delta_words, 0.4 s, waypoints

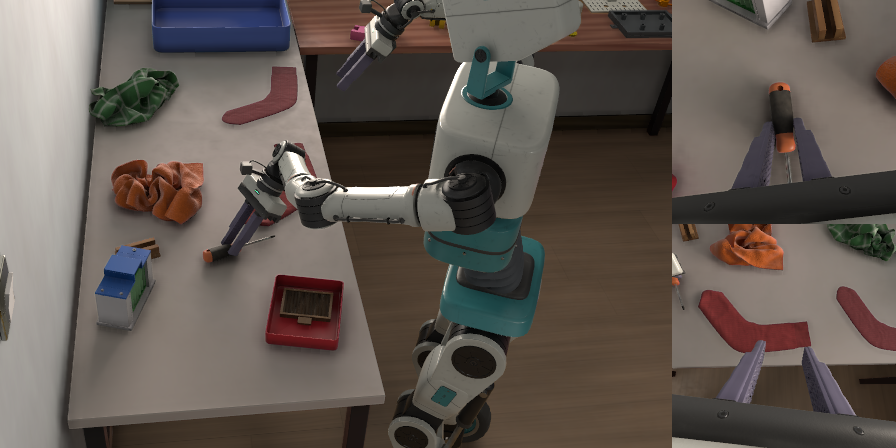R 100 1129 1928, -55 84 -1, -1 0 100, 50. L -150 1379 1553, -49 82 -31, -54 0 84, 26. Base. Camera 1403, 5 64 77, 100 -7 0

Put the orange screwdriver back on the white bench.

R away 1 tipaway 0 L up 1 open 28 B500500500
